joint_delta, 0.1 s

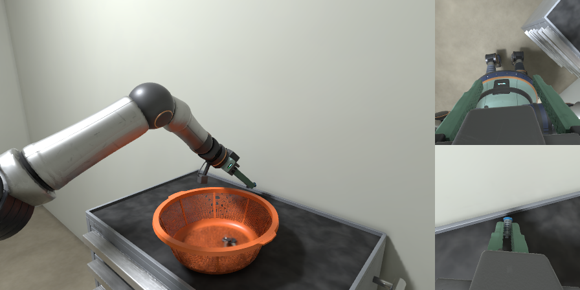R joints -43 130 -3 72 -97 40 -91, 489 -701 50, 28 -67 -69, -92 -39 1, 11. L joints 160 -4 -110 60 -18 109 -117, 282 -40 374, 0 0 -100, 0 -100 0, 80. Torso joints 353. Camera -359 -557 426, 96 -5 -28, -5 -100 0

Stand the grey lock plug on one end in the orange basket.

R517493501503517509482489 L501500500501500500500500
